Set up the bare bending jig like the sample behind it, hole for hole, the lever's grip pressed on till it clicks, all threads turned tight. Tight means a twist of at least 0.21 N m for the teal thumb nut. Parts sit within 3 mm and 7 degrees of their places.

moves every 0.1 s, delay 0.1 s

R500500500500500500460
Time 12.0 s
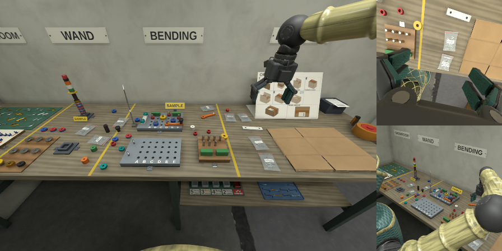C537 R584565379500600499599500488112e638485273 E507537

R501504504500496500460
R504511511500489500460
R508521519500482500460
R510528524500476500472
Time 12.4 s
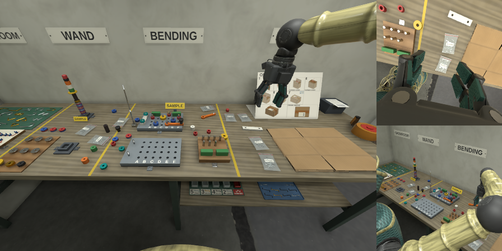C537 R586570383500600499600500503057e639489278 E507537

R510531525500472500500e510526525
R510532525501471500500e510528525
R510532525501471500500e508527523
R510532525501471499500e506526523
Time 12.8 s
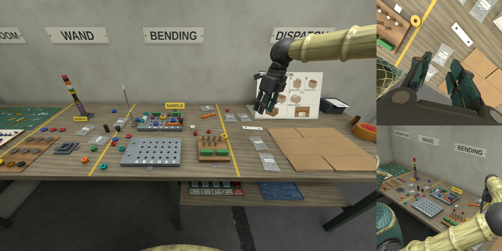C537 R591584394500600499589501546042e642501289 E507537

R509532525501471499500e504526523
R509532525501471500500
R510533526501471500500
R510532525501471500500
